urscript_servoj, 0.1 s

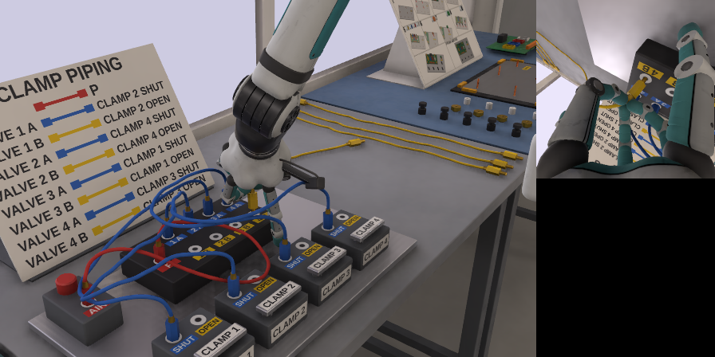R joints -33 46 108 -72 38 47, 595 175 94, 47 -39 -79, 64 77 0, 2, tips 0 -8 133, 99 -32 140, 5 8 132, -7 7 133, -98 -32 140. Torso joints 802. Base. Camera -2 843 558, 57 -69 -45, -77 -64 -1
servoj([-0.5808, 0.7972, 1.8800, -1.2598, 0.6654, 0.8150])
rq_move(252)
set_thumb([0.000, -0.008, 0.133])
set_index([0.099, -0.032, 0.140])
set_middle([0.005, 0.008, 0.132])
set_ring([-0.007, 0.007, 0.133])
set_little([-0.098, -0.032, 0.140])
set_torso([0.802])
set_base([0.000, 0.000, 0.0000])

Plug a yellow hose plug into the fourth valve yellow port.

servoj([-0.5959, 0.7971, 1.8864, -1.2515, 0.6686, 0.8241])
rq_move(255)
set_thumb([0.000, -0.004, 0.130])
set_index([0.103, -0.033, 0.137])
set_middle([0.003, 0.005, 0.130])
set_ring([-0.003, 0.005, 0.131])
set_little([-0.102, -0.033, 0.138])
set_base([0.000, 0.000, -0.0003])
